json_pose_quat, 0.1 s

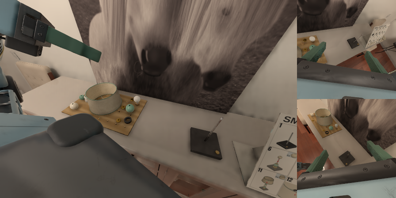R 408 -128 465, 36 75 -56, 93 -22 31, 110. L 269 302 434, 71 -42 -57, -35 -91 22, 110. Base. Head 35 41. Camera 147 49 508, 62 44 -65, 58 -82 0
{"right": {"position": [0.408, -0.128, 0.465], "rotation": [0.170, -0.645, -0.603, -0.438], "gripper": 0.110}, "left": {"position": [0.269, 0.302, 0.434], "rotation": [0.182, 0.879, -0.114, 0.426], "gripper": 0.110}, "base": [0.000, 0.000, 0.000], "head": [0.618, 0.711]}

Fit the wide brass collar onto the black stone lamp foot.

{"left": {"position": [0.276, 0.305, 0.438], "rotation": [0.188, 0.879, -0.120, 0.421]}}
